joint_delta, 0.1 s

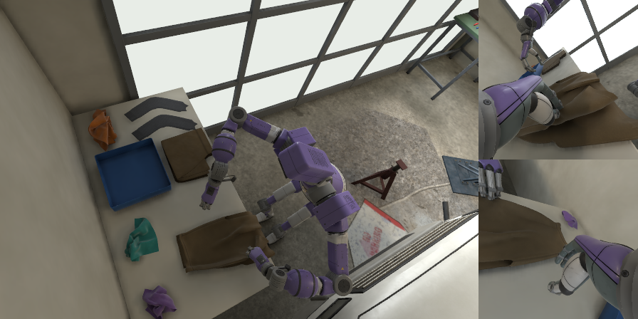R joints 131 55 -105 110 82 -46 19, 540 -144 124, 0 -1 -100, 77 64 0, 41, tips 15 19 124, 21 75 125, 4 75 125, -13 75 122. L joints 64 63 -37 109 109 -64 -56, 443 176 70, 3 -24 -97, -13 96 -24, 0, tips 9 -49 120, 21 -51 124, 5 -60 127, -13 -49 122. Torso joints 367. Base. Camera 790 240 1469, -33 -36 -87, -88 45 15

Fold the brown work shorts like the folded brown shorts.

R499500500500499500500500t500500500i500500500m500500500 L444519533450599518383500t509477487i498516492m500514493r500501500
